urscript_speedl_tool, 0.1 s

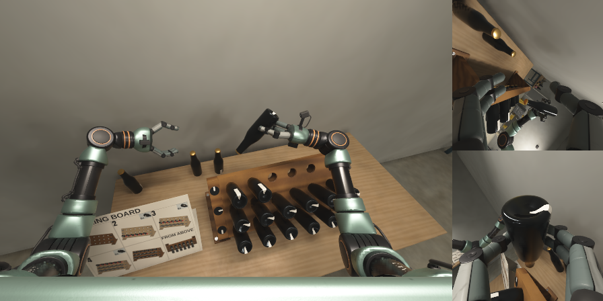R 128 410 431, -96 -7 27, 22 44 87, 47, tips 0 -32 145, 12 32 147, -12 32 146. L -205 501 450, 77 47 43, 16 -79 59, 73, tips 0 46 145, 12 -45 147, -12 -44 147. Base. Head 0 52. Camera 862, 0 78 62, 100 0 0

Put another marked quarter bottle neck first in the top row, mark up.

speedl(in_tool([-0.077, -0.131, -0.120, 0.26, -0.32, -1.19]), a=5) # right
rq_move(190) # right
set_thumb([0.000, 0.000, 0.000]) # right
set_index([0.000, 0.000, 0.000]) # right
set_middle([0.000, 0.000, 0.000]) # right
speedl(in_tool([0.168, -0.146, -0.079, 0.77, 0.34, 0.14]), a=5) # left
rq_move(106) # left
set_thumb([0.000, 0.000, 0.000]) # left
set_index([0.000, 0.000, 0.000]) # left
set_middle([0.000, 0.000, 0.000]) # left
set_base([0.000, 0.000, 0.00])
set_head([0.00, 0.00])
